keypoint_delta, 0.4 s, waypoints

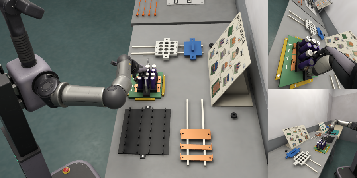R -82 1175 1375, -4 100 3, 72 0 70, 15, tips 12 20 105, 13 56 105, 6 38 53, -8 36 47. Base. Camera 1263, -6 67 74, 100 9 0

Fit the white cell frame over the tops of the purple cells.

R500432499503500504496500498t500500500i500501500m500499508r500498508 B500500500
